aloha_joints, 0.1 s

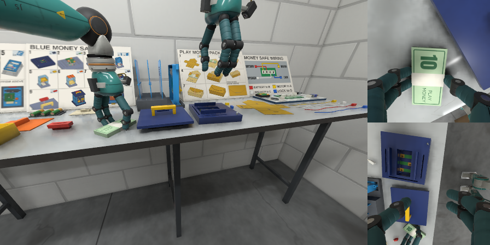R joints 118 80 -80 115 -78 86 61, 474 -225 173, 10 0 -100, -100 0 -10, 60, tips 0 -39 145, 12 38 146, -12 38 146. L joints 104 34 -75 72 -94 84 -75, 575 33 16, 1 0 -100, -70 -71 0, 52, tips 0 33 145, 12 -35 146, -12 -35 146. Torso joints 408. Base. Camera 185 -33 171, 85 -33 -41, -36 -93 0
[1.807, 0.594, -1.315, 1.248, -1.645, 1.474, -1.311, 0.41, 0.000, 0.033, 0.145, 0.012, -0.035, 0.146, -0.012, -0.035, 0.146, 2.054, 1.401, -1.395, 2.009, -1.369, 1.495, 1.059, 0.47, 0.000, -0.039, 0.145, 0.012, 0.038, 0.146, -0.012, 0.038, 0.146, 0.408, 0.000, 0.000, 0.000]

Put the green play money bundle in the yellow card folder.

[1.805, 0.593, -1.315, 1.246, -1.641, 1.473, -1.314, 0.27, 0.000, 0.020, 0.143, 0.012, -0.023, 0.145, -0.012, -0.023, 0.145, 2.054, 1.402, -1.395, 2.008, -1.369, 1.496, 1.059, 0.47, 0.000, -0.039, 0.145, 0.012, 0.038, 0.146, -0.012, 0.038, 0.146, 0.408, 0.000, 0.000, 0.000]
